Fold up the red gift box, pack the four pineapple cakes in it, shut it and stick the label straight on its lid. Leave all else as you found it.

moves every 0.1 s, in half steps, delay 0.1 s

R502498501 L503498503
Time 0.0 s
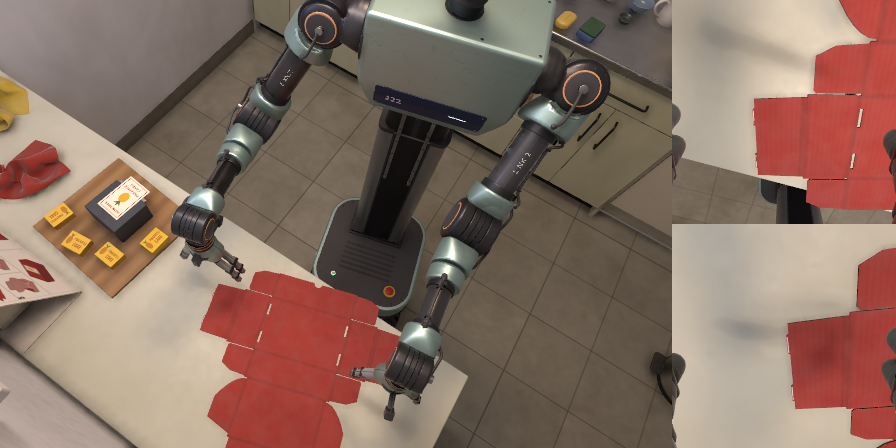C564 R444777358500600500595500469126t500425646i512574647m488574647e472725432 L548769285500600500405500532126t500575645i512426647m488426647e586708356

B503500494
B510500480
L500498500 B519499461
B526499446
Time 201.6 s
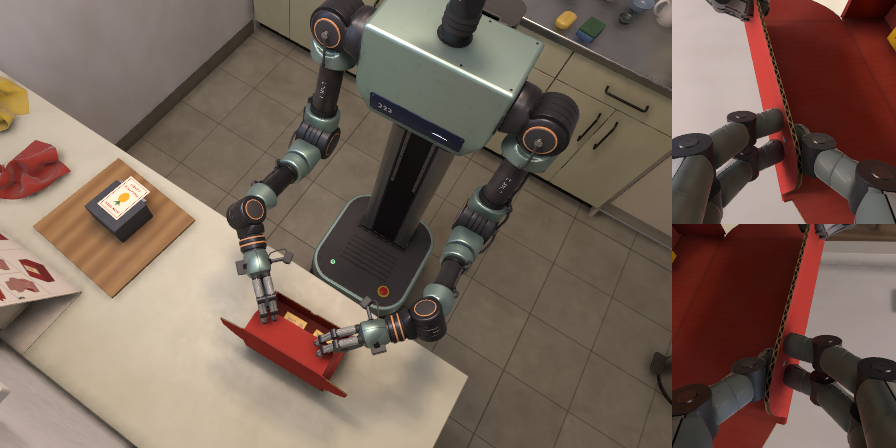C564 R482755319524527407519404477000t500492645i512507645m488506645e508752440 L512755302406526479528596493000t500509646i512493646m488495646e607753380

L502508499
Li500517491
hold
R502504501502502499500t500512494i500492497m500492497 Lt500487494i500509496m500509496
R502502501503500497500t500499500i500499500m500499500 L502502499505500497500t500499500i500500501m500501500
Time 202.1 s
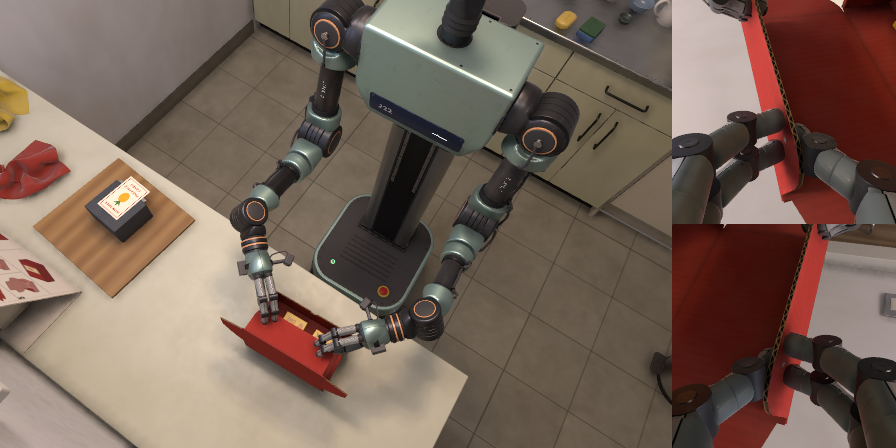C564 R482755319523523405522404482000t500491645i512507645m488506645e510753442 L512756302405523477526596488000t500509646i512493646m488495646e608753382

R500500500506500495500t500498500i500502500m500501500 L502498499507500496500t500501500i500499500m500499500
R500496500506500494500t500498500i500503500m500503500 L502496499509500499500t500503500i500497500m500498500
R496490513510500486500t500498499i500504500m500504500 L516490503516500496500t500503499i500496500m500497500
R489478536520500477500t500492499i500509500m500509500 L540478506531500495500t500507499i500492500m500491500
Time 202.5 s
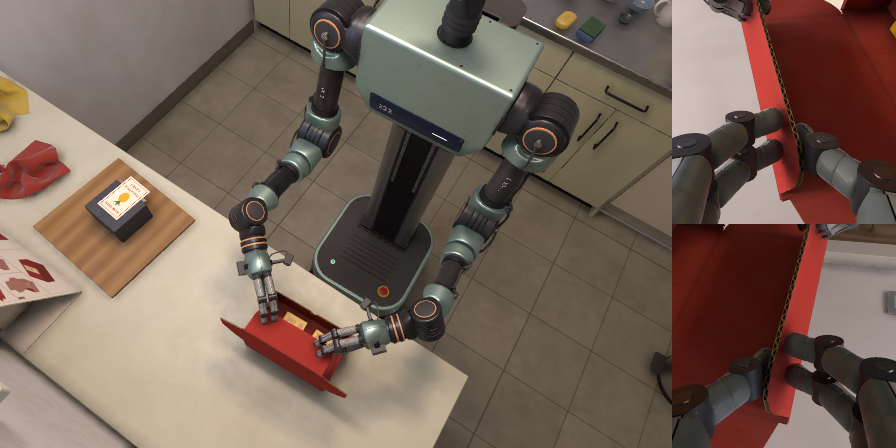C564 R481755319523525406519404479002t500489646i512509645m488508646e509753441 L512755302406525478527596492002t500511647i512491647m488492647e608753381

R478468552529500467500t500491500i500513501m500512500 L558468503543498490500t500510499i500487499m500487499
R467464555536502459500t500492500i500513501m500510500 L562464494554498487500t500508500i500488499m500488499
R452466542539506453500m500505501 L559466478559494485500i500490499m500494500
R441470528544510451500i500502501 L552470461564492482500i500497500
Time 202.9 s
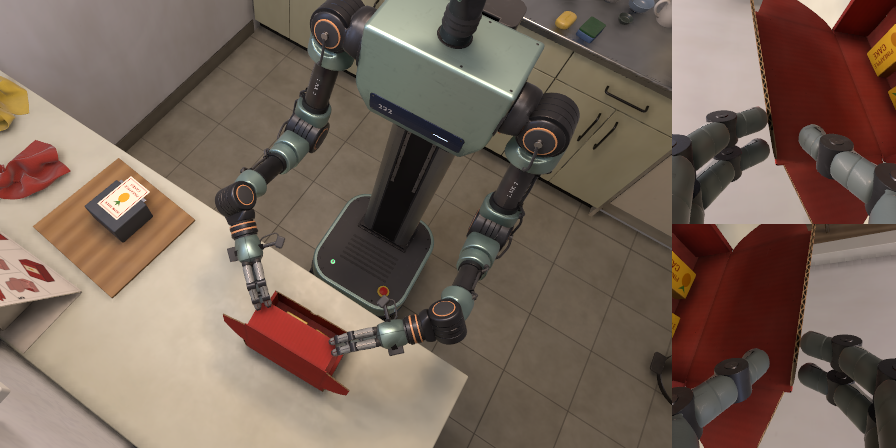C564 R477750328529536412498408461022t500481646i512521646m488518646e499752445 L522750302408536486533592520022t500520645i512480646m488481646e617752374

R433472519549510448500i500497500 L549470450567490479500i500502501
R432474517551510449500 L546474445567488479500i500504501m500501500
R432488502552512453500 L533488441565486478500
R436510478553516456500 L510510434564484474500
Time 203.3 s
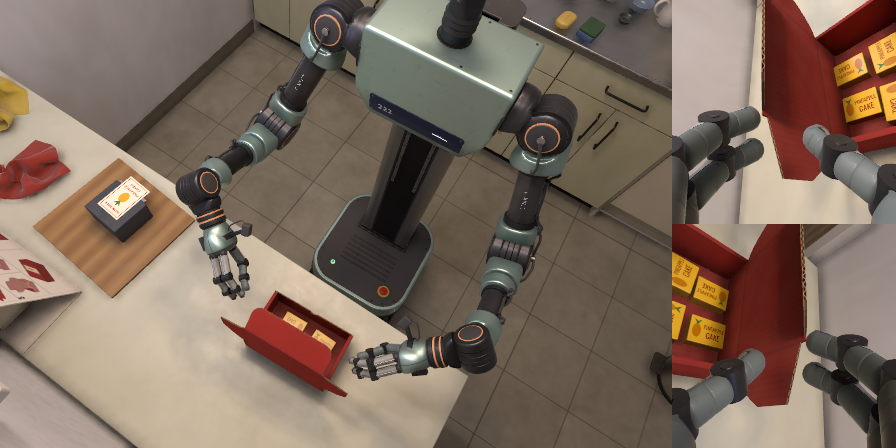C564 R464745333540552424465432435025t500479645i512522647m488520647e479744441 L532745293415552500542568560026t500521646i512477647m488479646e622744355

R447528461550516461500 L489526434558486474500
R459532456543514467500 L480532442549488475500i500501500
R464532460539512474500 L479532452542488479500
R485534466529510480500 L477534472531490482500
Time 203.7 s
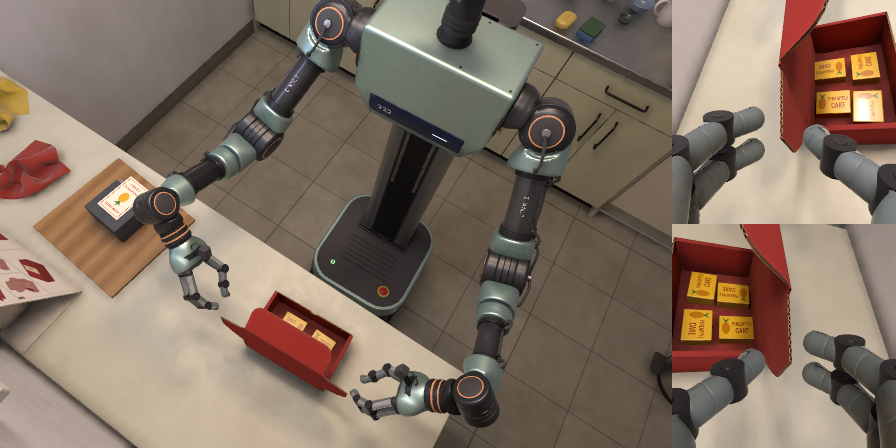C564 R453750327550563440443471423024t500479645i512521646m488520647e471732424 L532750279424563517543529585025t500521646i512479647m488480646e610732340

R515540471516506490500 L468540501516494490500
R537544476507504498500 L460544521506496495500
R543542475 L458546527
R535534481 L468534522
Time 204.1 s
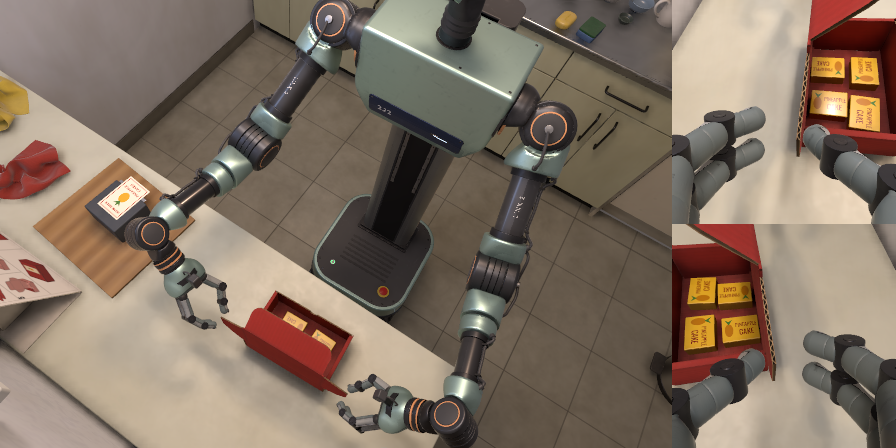C564 R453758320553566447438488423024t500479645i512521646m488520647e472725414 L525758277428566524541512591025t500521646i512480647m488480646e600726336

R517518491500500500500 L484516512
R506504500
hold
hold
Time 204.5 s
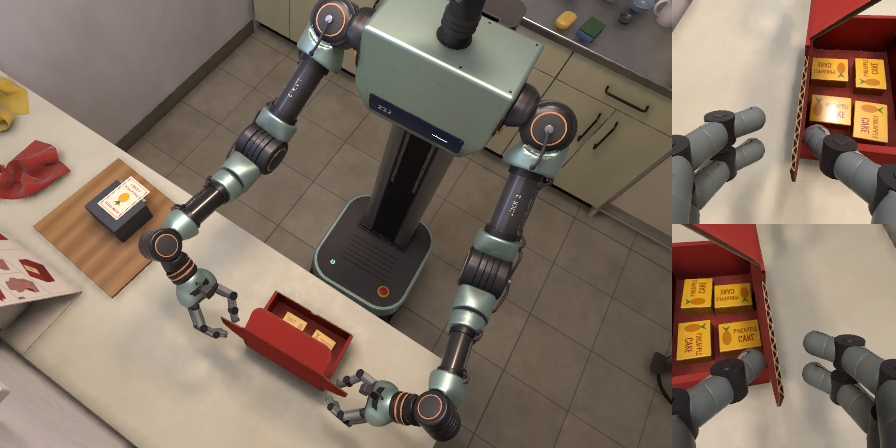C564 R458763317553566447437489423024t500479645i512521646m488520647e475726412 L521763280428566523540512591024t500521646i512480647m488480646e598728338

hold
Rt500504500i500496500m500495500 L501498502t500495500i500505500m500504500
Rt500505500 Lt500494500
Ri500495500m500495500 Li500505500m500505500
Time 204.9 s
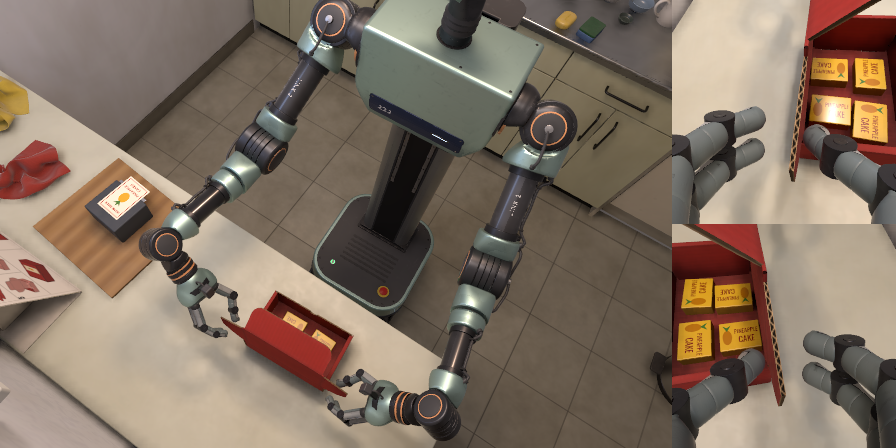C564 R458763317553566447437489423023t500479645i512520646m488519647e475727412 L521763280428566523540512591023t500521646i512481647m488480646e598728338

Rt500505500i500495500m500494500 Lt500494500i500505500m500505500
Rt500505500i500495500m500495500 Lt500494500i500505500m500505500
Rt500505500i500495500m500494500 Lt500499499i500505500m500505500
Rt500505500i500495500m500494500 Li500506500m500505500
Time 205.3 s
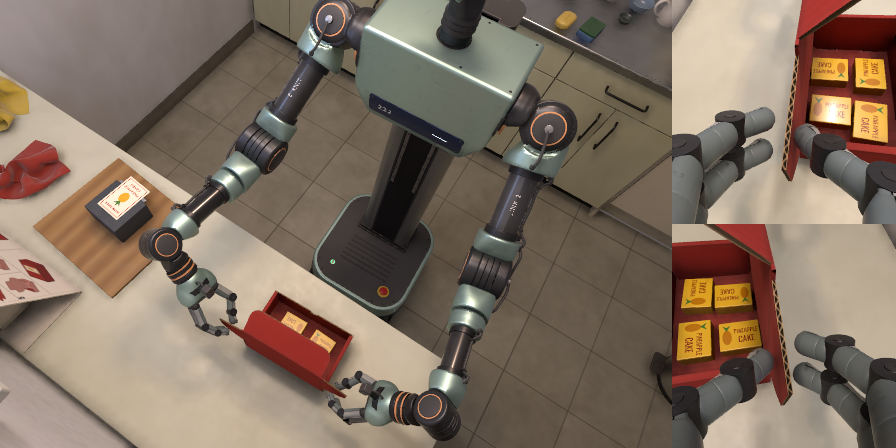C564 R458763317553566447437489423011t500486645i512514646m488512647e475727412 L521763280428566523540512591011t500514646i512487647m488486646e598728338

Rt500505500i500495500m500494500 Li500506500m500505500
Rt500505500i500495500m500495500 Lt500501500i500506500m500505500
Rt500499500i500495500m500498499 Lm500505500
Rt500501499i500498500m500497499 Li500501499m500501500
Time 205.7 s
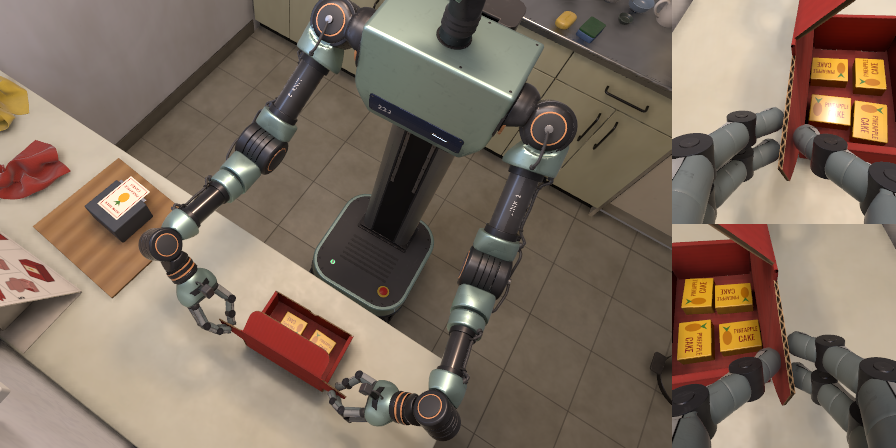C564 R458763317553566447437489423001t500490646i512509647m488508648e475727412 L521763280428566523540512591005t500515645i512493647m488491647e598728338

Rt500510495i500494497m500491496 Lt500493498i500506498m500504498
Rt500520490i500489494m500485493 Lt500484494i500511495m500510495
Rt500526486i500484491m500481490 Lt500477488i500517491m500516491
Rt500524487m500481490 Lt500478488i500518490m500515492
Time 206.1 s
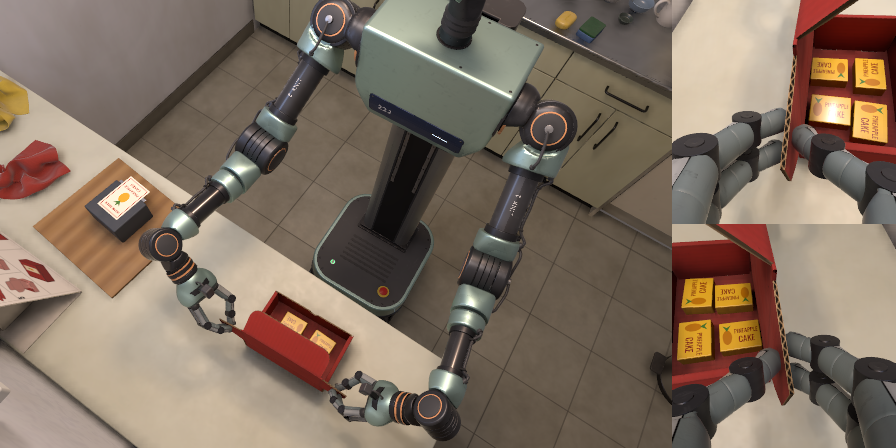C564 R458763317553566447437489423000t500491645i512506646m488506647e475727412 L521763280428566523540512591000t500512645i512496646m488496645e598728338

Rm500480490 Li500519489m500515492
Li500519490
hold
R501498502500504500500 L503498503500498500500
R504500507505520497500 L507498512504482499500
R511500512509538492500 L510500522507464496500
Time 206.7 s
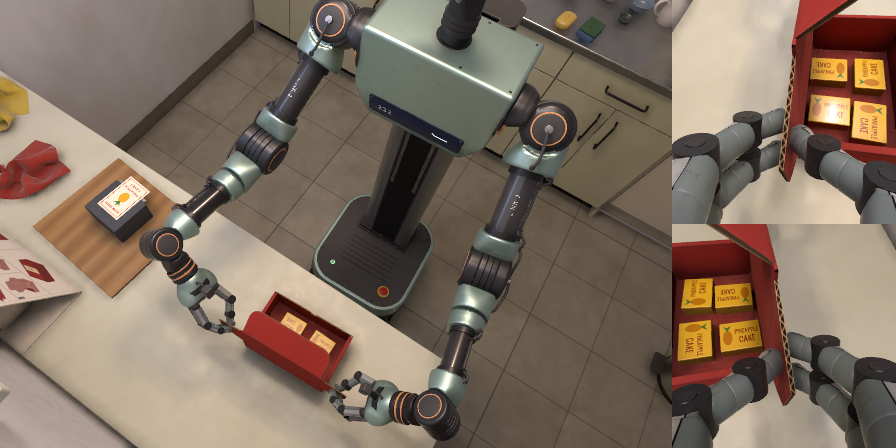C564 R458763317552566446436489424000t500492645i512506646m488506647e475727412 L521763280428566522539511591000t500510644i512496646m488496645e598728339

R519500518513548485500 L512500531512456495500
R523500520514550481500 L507500531518456497500
R527500514513550479500 L501500530521456500500
R530500511509550478500t500522487i500486493m500478488 L498500529521454500500
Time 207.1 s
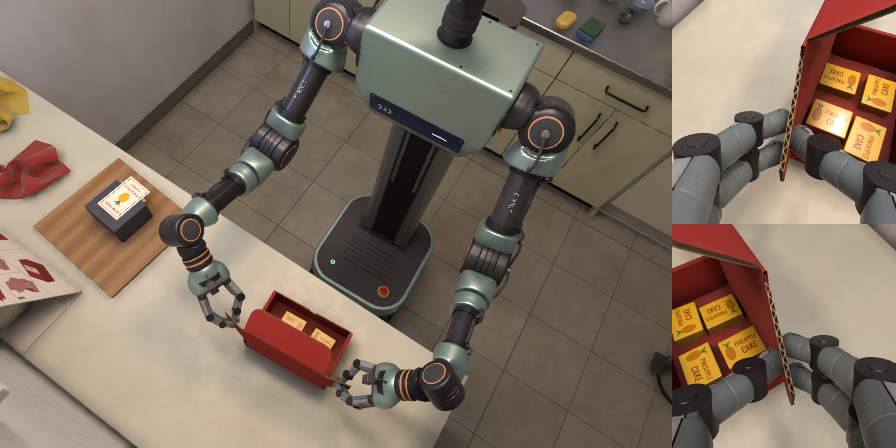C564 R461763320539567437414502449000t500493645i512505645m488508647e481737421 L523763285426567506509502600000t500510644i512497646m488495645e604738348

R536500507506548475500 L493500529522456503500t500480490m500517492
R537500503502548473500 L491500531523456507500
R535502500500548473500 L486500531522456509500
R537502497497550474500 L482500530522456511500
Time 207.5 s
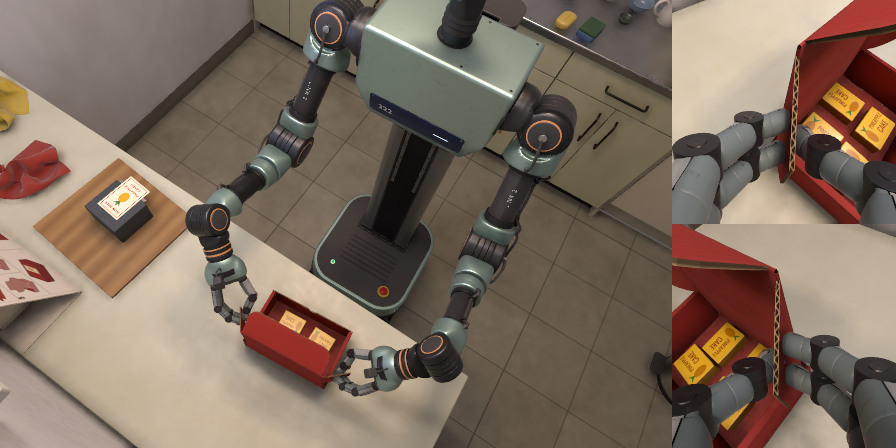C564 R466763322526564428403518481000t500492645i512506645m488506646e490745428 L523763289425565492478487597000t500511645i512497646m488496645e606745358

R536502492494550477500m500481491 L480500525519458514500
R533502489491546481500 L478500525516458515500t500478488m500513493
R524502491494528486500 L476500524514456515500
R516500495 L474500523512458514500
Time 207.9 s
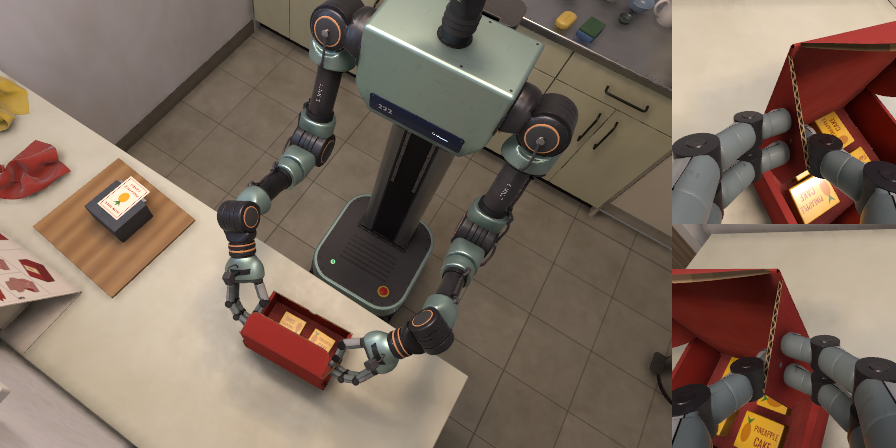C564 R471763321508559420406531513000t500490646i512506645m488507646e505750433 L520763293425561476451473583000t500512645i512497646m488497644e605750370

R509502497497500495500 L478500516507474511500
hold
hold
R512500495
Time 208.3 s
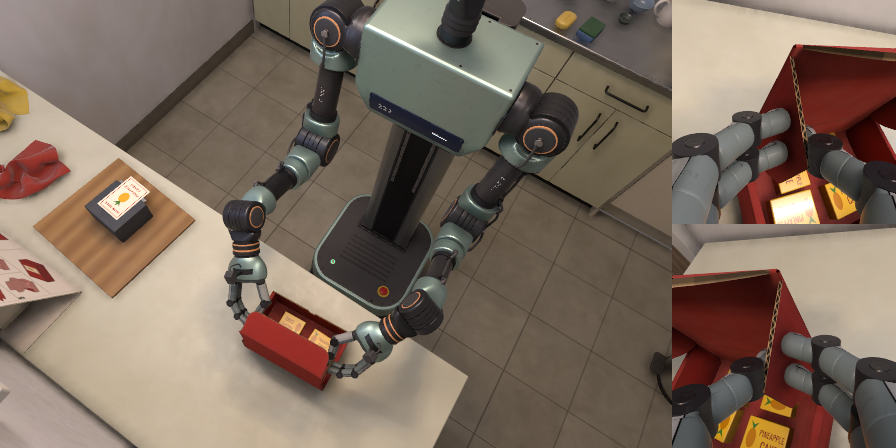C564 R471763321506559419406531516000t500490646i512506645m488507646e508750433 L518763295427559465439468573000t500512645i512496646m488496644e600751381

R513502498i500487494m500481492 L493500508501504504500t500478488i500517491m500514495
R522508505490494499500t500521488i500488495m500483493 L494506521495502509500t500480489i500516492m500512495
R529516515482492503500t500520489i500489496m500484494 L496516534488500513500t500482491i500515493m500511497
R533524523480494504500t500519490i500489496m500485494 L500522540485500514500i500514494m500510497
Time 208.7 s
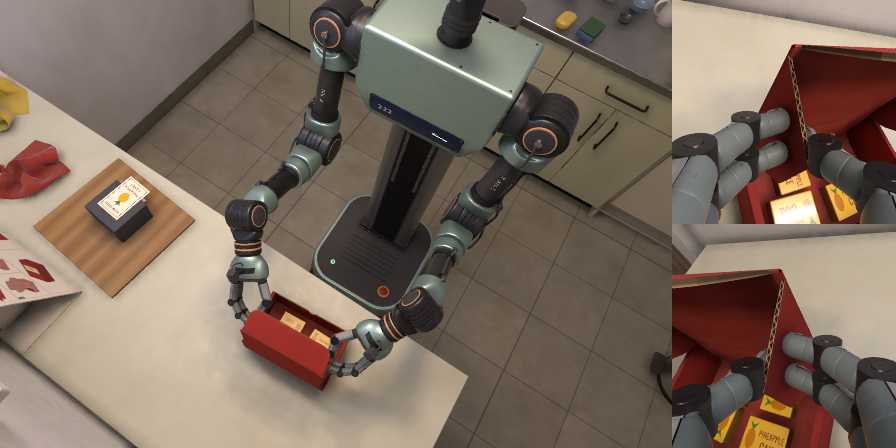C564 R472763322505556417405529514000t500491646i512508645m488508646e509751434 L518764296426556462439470573000t500512645i512495646m488495645e601752383

R530530524480494504500t500518491 L505528539486504512500t500484492m500511496
R529534521482494505500t500517491 L504532535486506512500i500514494
R525538520484494505500 L505536533486506510500t500485493
R523540520484494505500t500516492m500484494 L505540531486504510500m500511495
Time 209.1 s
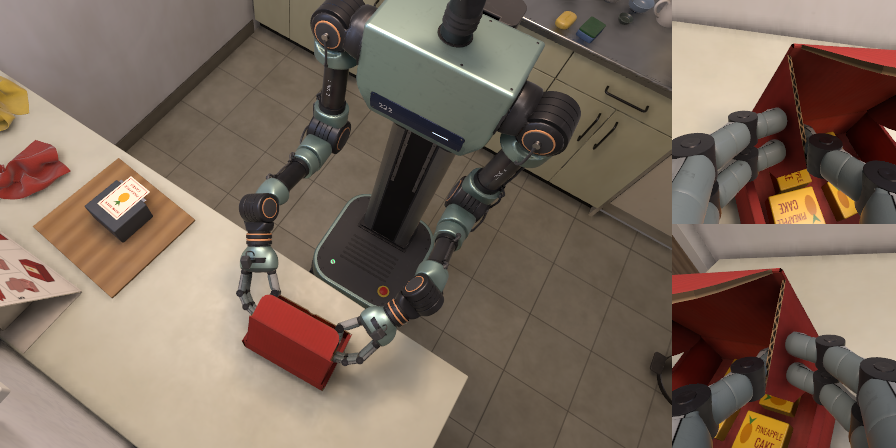C564 R476767327502544410403524510001t500491646i512509646m488509647e515754445 L521768303422543454441475577001t500512645i512494646m488494646e605754396

R522544517484494505500 L504542526486504510500
R518546516486494506500i500488496 L506544523486506510500i500514495
R514548515486492506500m500484493 L507546519485508508500t500486493
R511548512485492508500 L506546514485508508500
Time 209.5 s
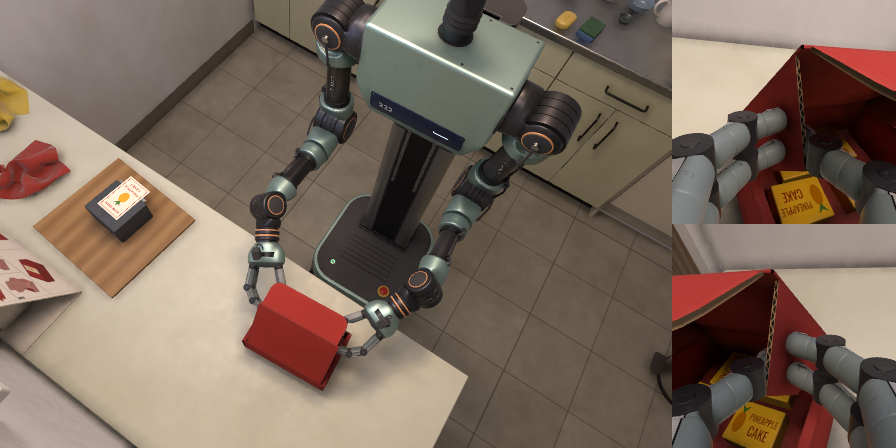C564 R478774332500532405402519506001t500491646i512509646m488509648e520754454 L524774307419531450443480580001t500512645i512494646m488494646e610754404

R507544511488494507500 L505542512488506507500
R504530507493494504500 L504528507493504504500
hold
hold
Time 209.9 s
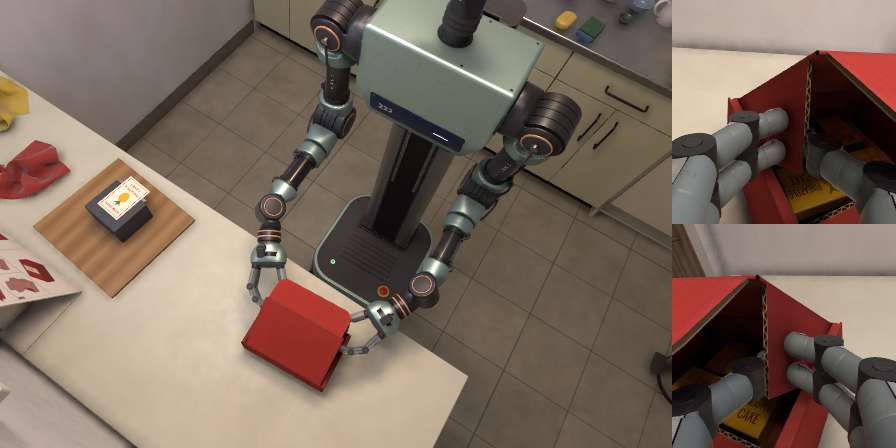C564 R479780334501523403401514502001t500491646i512508646m488509648e520755458 L525780309417523449445485582001t500512645i512495646m488494646e614754406

hold
Lt500493497i500506498m500506498
L499502502t500499500i500501500m500501500
Lt500501500i500498500m500498500
L499500502t500503500i500497500m500497500
Lt500504499i500496500m500496499
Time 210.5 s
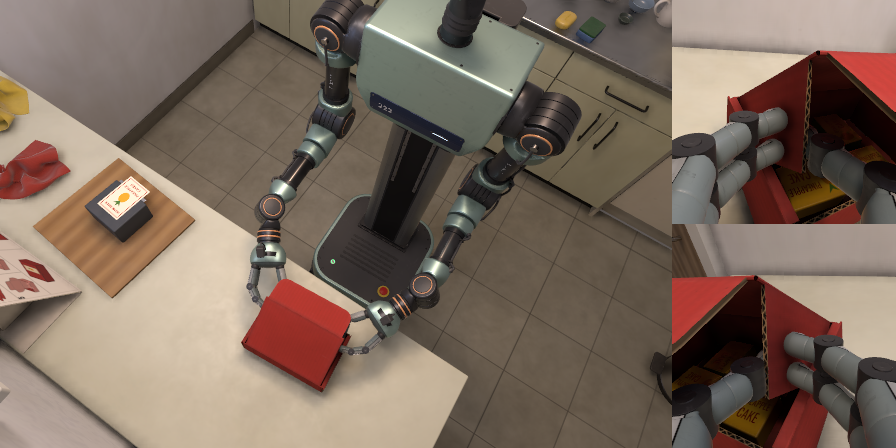C564 R479780334501523403401514502001t500491646i512508646m488509648e519755458 L525780309417524449445485582004t500514646i512493646m488492647e615754406

L505498506t500508500i500489500m500490500
L515494526t500515500i500482500m500482500
L528488546499504498500t500521500i500474499m500474500
Rt500515492i500492497 L542478542498514493500t500520500i500475500m500476500
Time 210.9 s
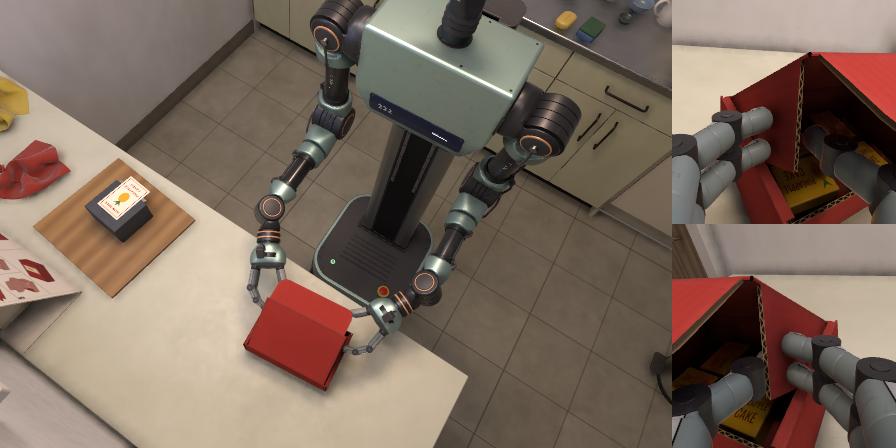C564 R479780334502524403401514502000t500491646i512507646m488509648e519755458 L527780312417525450446485583027t500524646i512481646m488480646e616754407

L552468522496528486500t500513499i500483500m500484500
L557462492496544480500
L555458471495556475500t500502500
L545454462494562471500i500499500
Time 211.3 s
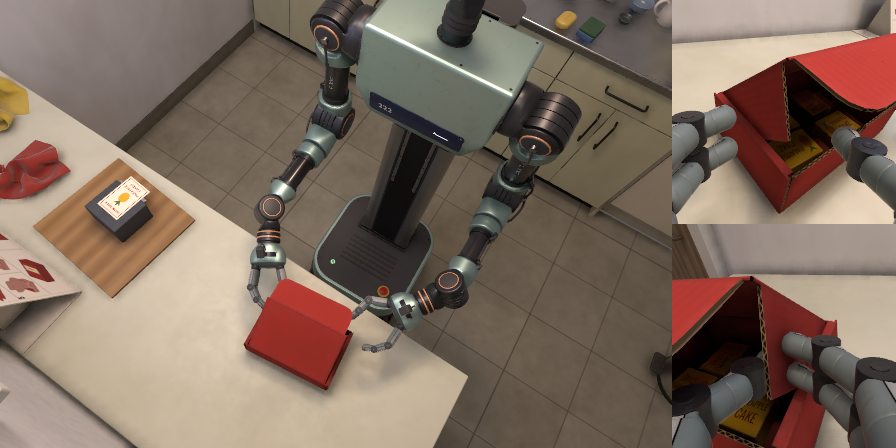C564 R479780334502524403401514502000t500491646i512507646m488509648e519755458 L537774316411533469465492593062t500541645i512461646m488461646e631753403

L530454463492564470500
L504454468492562470500
L479454473492562470500
L466452475490564470500
